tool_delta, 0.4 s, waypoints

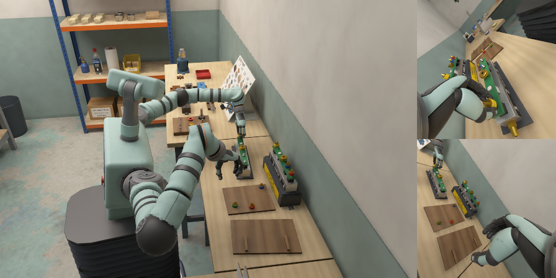R 54 667 802, 0 100 0, 90 0 44, 42, tips 13 12 105, 18 66 105, 3 67 105. L 148 902 1397, 0 100 0, -27 0 96, 16, tips 13 -24 104, 18 -52 106, 4 -53 105. Base. Camera 1002, -1 55 83, 100 1 0

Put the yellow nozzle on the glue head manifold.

R500501500500500500501t500499500i500500500m500500500 L499501501500500487502t501501500i500499500m499499500 B500500500
